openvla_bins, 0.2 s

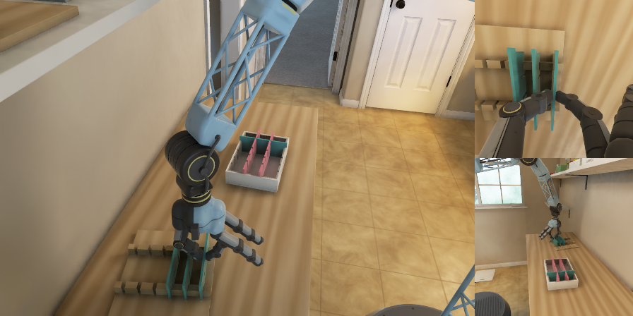R -78 222 836, 3 81 59, 100 0 -5, 0, tips 0 -12 175, 30 127 155, 0 10 177, -30 125 156. Base. Camera 757, 2 -80 -60

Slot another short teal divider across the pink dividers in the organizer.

128 125 126 128 128 128 0 128 128 128 128 128 128 128 128 128 128 128 128 128 128 128
